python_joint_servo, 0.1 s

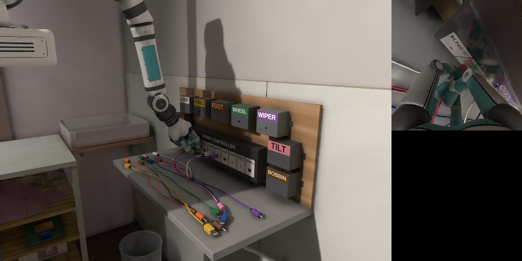R joints -15 73 95 23 -25 82, 659 119 68, 58 -1 -81, -2 -100 0, 15, tips 0 -5 140, -20 6 99, 8 19 150, -14 15 147, 10 5 130. Torso joints 970. Base. Camera 85 -833 415, 51 83 -24, 85 -53 -2
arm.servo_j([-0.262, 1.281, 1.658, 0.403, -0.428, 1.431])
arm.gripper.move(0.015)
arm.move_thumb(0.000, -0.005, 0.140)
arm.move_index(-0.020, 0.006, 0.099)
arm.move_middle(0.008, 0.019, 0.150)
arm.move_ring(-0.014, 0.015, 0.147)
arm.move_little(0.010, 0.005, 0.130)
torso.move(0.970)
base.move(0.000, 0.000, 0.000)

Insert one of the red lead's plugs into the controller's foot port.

arm.servo_j([-0.257, 1.290, 1.624, 0.404, -0.414, 1.420])
arm.gripper.move(0.000)
arm.move_thumb(0.000, 0.001, 0.136)
arm.move_middle(0.011, 0.013, 0.149)
arm.move_ring(-0.006, 0.007, 0.142)
arm.move_little(0.007, 0.003, 0.131)
